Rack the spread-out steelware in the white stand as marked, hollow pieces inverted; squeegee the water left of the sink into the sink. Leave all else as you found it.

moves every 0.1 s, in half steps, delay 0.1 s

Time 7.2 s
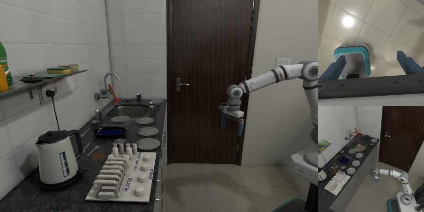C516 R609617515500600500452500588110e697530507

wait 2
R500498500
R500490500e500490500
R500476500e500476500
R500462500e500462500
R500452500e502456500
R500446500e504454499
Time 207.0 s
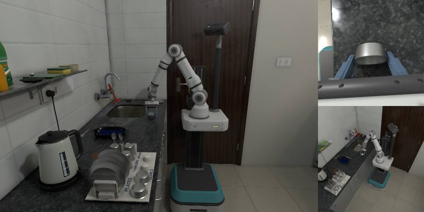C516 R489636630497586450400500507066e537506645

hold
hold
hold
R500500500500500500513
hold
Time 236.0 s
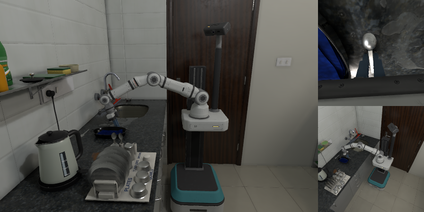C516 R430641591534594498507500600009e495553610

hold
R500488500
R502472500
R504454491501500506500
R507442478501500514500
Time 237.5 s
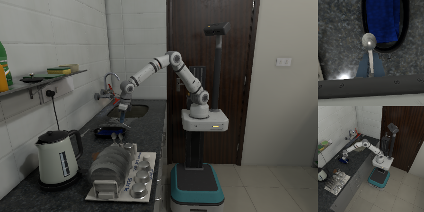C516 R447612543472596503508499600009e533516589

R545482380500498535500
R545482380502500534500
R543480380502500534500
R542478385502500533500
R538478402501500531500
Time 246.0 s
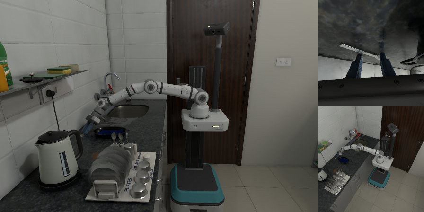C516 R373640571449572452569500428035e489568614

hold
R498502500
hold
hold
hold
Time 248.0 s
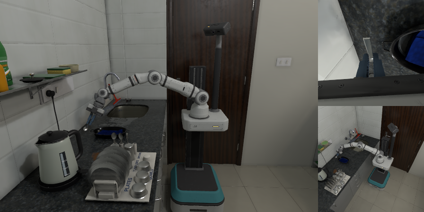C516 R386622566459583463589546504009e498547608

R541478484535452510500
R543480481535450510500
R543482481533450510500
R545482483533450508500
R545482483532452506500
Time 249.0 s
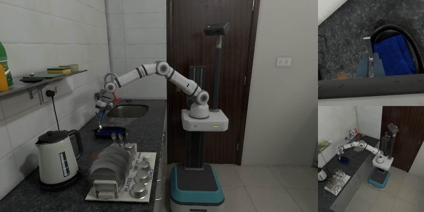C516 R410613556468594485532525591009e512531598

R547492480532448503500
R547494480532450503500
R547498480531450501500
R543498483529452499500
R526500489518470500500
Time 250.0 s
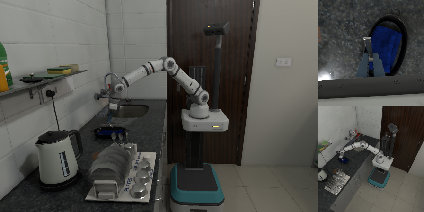C516 R424611550470595501477492597009e519526593

R518500491512478499500
R537500483524456498500
R546502478531448499500
R545506483532448496500
R541508484532450496500
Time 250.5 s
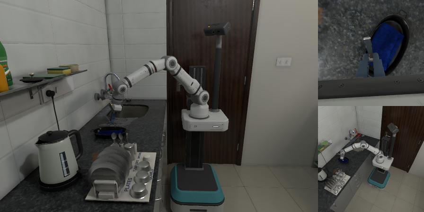C516 R432612547469595508449476583009e524524589

R541508482532450496500
R541512484532450494500
R539514484534450494500
R537516485534450494500
R537518485533450492500
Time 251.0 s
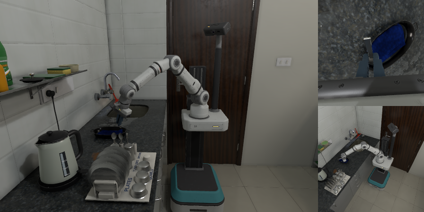C516 R443615543466592522417460540009e529523583

R536522487535452491500
R534524486535452491500
R532526486535452491500
R530526489534454490500
R528530489536454489500
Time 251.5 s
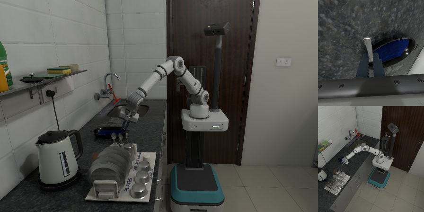C516 R452621539461585534408463487009e532526576

R526534488538454489500
R524534490538454489500
R522536490536456487500
R519534493534462488500
R513534495531468490500
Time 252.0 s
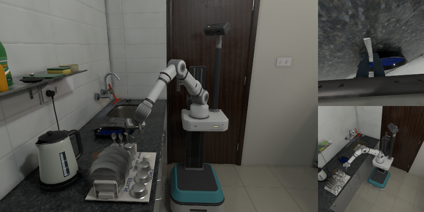C516 R458630536453577544421486441009e534532567

R509530496521476493500
R508526498513486495500
R504522499505494497500
R500524500502498500500
R500518500
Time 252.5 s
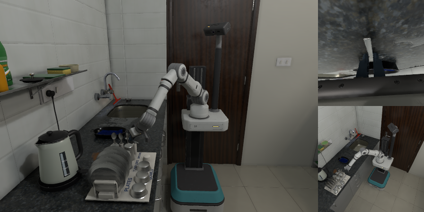C516 R460637535450572548431500428009e533536564

R500510500
R500504500
hold
hold
hold
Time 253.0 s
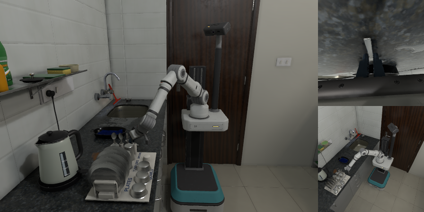C516 R460640535450572548431500428009e533537563

R500498500500500500517
hold
hold
hold
hold
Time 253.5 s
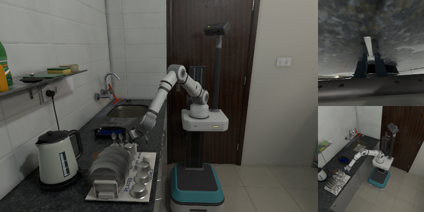C516 R460640535450572548431500428024e533537563

hold
R500496500
R500486500
R500482502495500495500
R499482502486498487500
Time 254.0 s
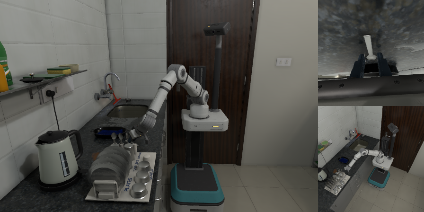C516 R460638535450572548431500428026e534535564

R499486502478500477500
R499488502469500466500
R499488502463500460500
R497484503461500458500
R499482502459500459500
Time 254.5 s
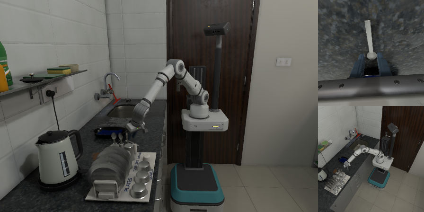C516 R460634536473593526431500428026e530527576

R500480500459500457500
R500480500461500460500
R500482500467500467500
R502488500475500475500
R500490500486500483500
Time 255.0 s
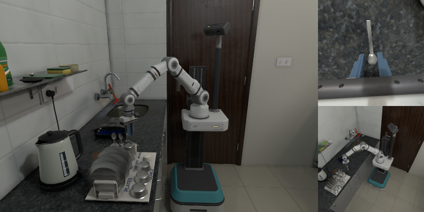C516 R460629536507600493431500428026e522526587

R500496500491500490500
hold
hold
hold
R498518500
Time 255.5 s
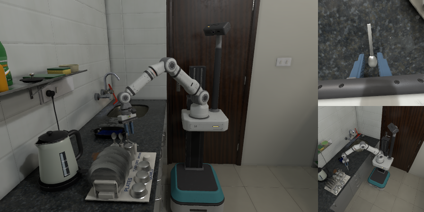C516 R460629536513598488431500428026e521527588

R496538501502498501500
R498552500
R501552498
R502540500
R502524500
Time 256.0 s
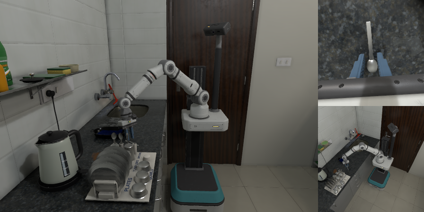C516 R459639536513599489432501427026e518532585

R500512500
R500504500
R500502500500500500474
hold
hold
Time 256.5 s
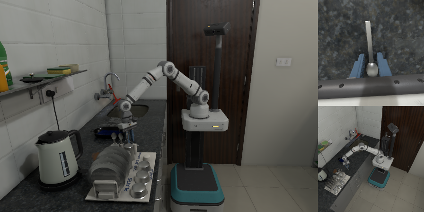C516 R459641536512599489431500427025e517533585

hold
hold
hold
hold
hold
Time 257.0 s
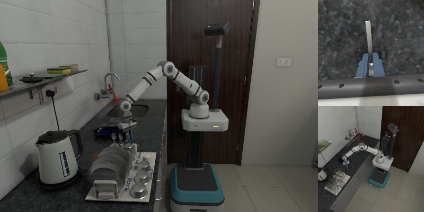C516 R459641536512599489431500427009e517533585

R500488500
R500472500
R501460496504500507500
R502454491510498516500
R505450478519494528500
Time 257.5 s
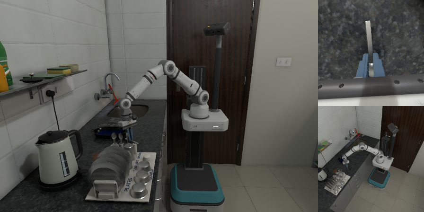C516 R459636535509599491432499427009e521529585

R508446467526492539500
R511440454532490546500
R515434445532490548500
R516434438533490550500
R517438434533490550500
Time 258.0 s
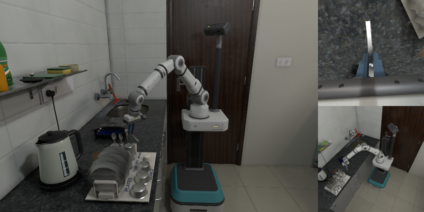C516 R462620524471595515439494421009e537523575

R518442432535490549500
R520446431535490551500
R518452432533490552500
R517458434533490550500
R514470441535490549500
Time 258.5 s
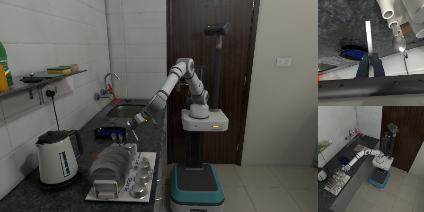C516 R468605506431563535450494414009e549531558

R514480449535490549500
R511490460529490542500
R508498473523492534500
R503502487516494523500
R502502491510496514500
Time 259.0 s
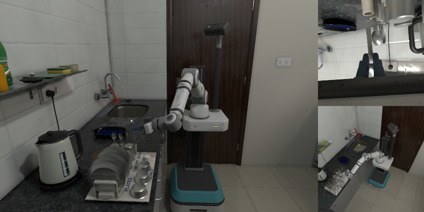C516 R471602495411523540459499409009e553544547

R501502498506500507500
hold
R499500502
hold
hold
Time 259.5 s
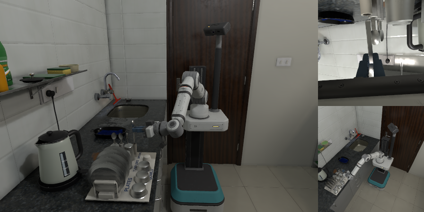C516 R471602494410518540459500409009e553545546

hold
R500502500498498500500
R500506498
R501512498
R502518500
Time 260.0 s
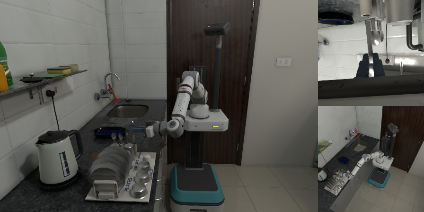C516 R471603494410518539460499408009e553546546

R500518500
R498514500
R498508500
hold
R500500502
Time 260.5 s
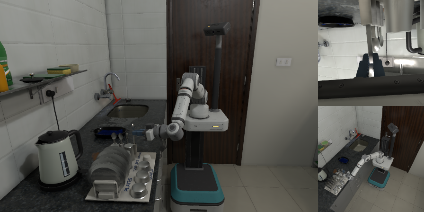C516 R471606494410518539460499408009e552548545

hold
R500502500
R502512500
R502528500500500502500
R500544500
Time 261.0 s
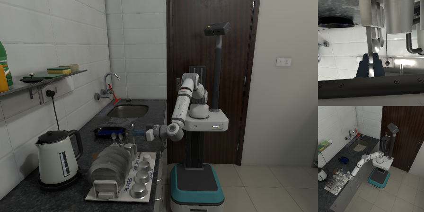C516 R471608494410518539460499408009e552549544

R500552500
R500542502
R500528502500500500510
R500512502
R500504500
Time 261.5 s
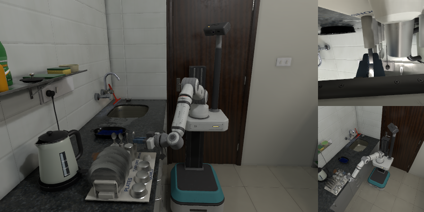C516 R471619494410517540460499408009e551555542

hold
hold
hold
hold
R511496495
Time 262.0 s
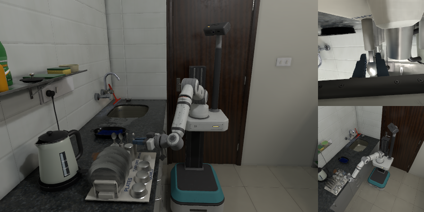C516 R471619494410517540460499408019e551555542

R525494492
R537490499498502499500
R541486515497506497500
R539478548495512495500
R533474583492516492540
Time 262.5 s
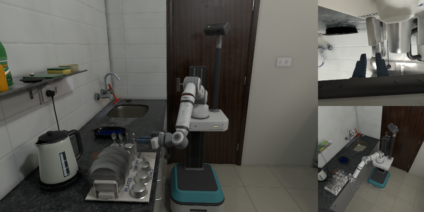C516 R479616495411519542457498410019e556549543

R523472612489520490540
R516472626489520490540
R509474632489520490540
R504474635489520490540
R498476634489520490540
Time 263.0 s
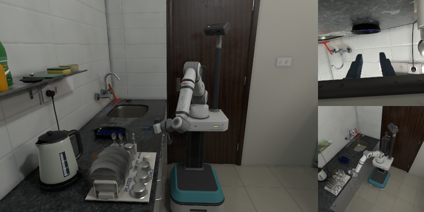C516 R484609526421530553443494418044e556526560

R493478633489520490537
R490478634490520492500
R488478635492518492500
R487480633492516492500
R485480631492516492500
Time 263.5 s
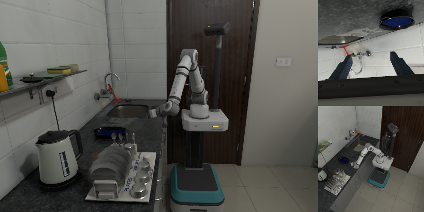C516 R482604561433541562430493429086e554510581

R482482630492516492500
R482482630492516492500
R482482630492516492500
R480480628492516492500
R480482628492516494500
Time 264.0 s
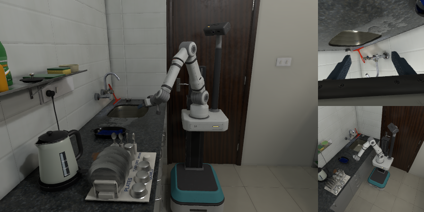C516 R477599596446551567420493441086e555500603

R480482628492514494500
R480480628492514494500
R480480628492514494500
R480482628492514494500
R480482628494516491500
